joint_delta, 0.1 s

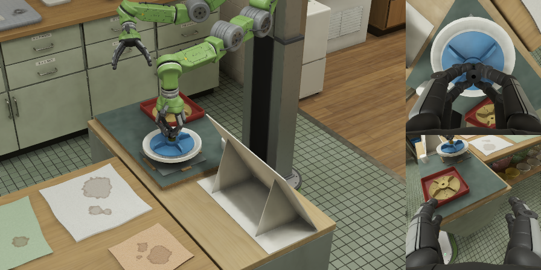R joints 21 -28 72 58 91 -113 53, 516 -146 155, 36 72 -59, 88 -48 -5, 126, tips 18 -74 147, 18 74 147, -18 74 147, -18 -74 147. L joints 16 34 45 17 40 -118 153, 634 354 131, 0 0 -100, 64 -77 0, 4, tips 19 10 145, 18 -10 145, -18 -8 145, -18 9 145. Torso joints 740. Base. Camera 1586 1968 1353, -47 -69 -55, -83 56 0

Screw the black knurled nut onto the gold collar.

R500499501501500499500500 L501497507499503495502496t500497499i500504498m500504499r500495498 B500500500
